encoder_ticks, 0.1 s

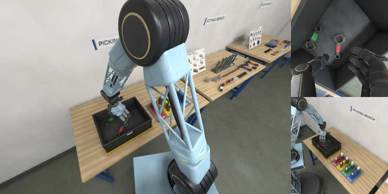R joints -31 25 7 122 -6 34 161, 483 322 952, -1 -1 -100, -48 -88 2, 64, tips 0 -45 176, 30 43 178, 0 43 178, -30 43 178. Torso joints 519. Base. Camera 18 190 1669, 67 -10 -73, -15 -99 0
1690,2335,2129,3439,1980,2432,3885,64,0,-45,176,30,43,178,0,43,178,-30,43,178,519,0,0,2048

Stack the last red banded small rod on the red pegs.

1630,2362,2067,3445,2018,2398,3869,50,0,-36,176,30,34,178,0,35,178,-30,34,178,519,0,0,2048
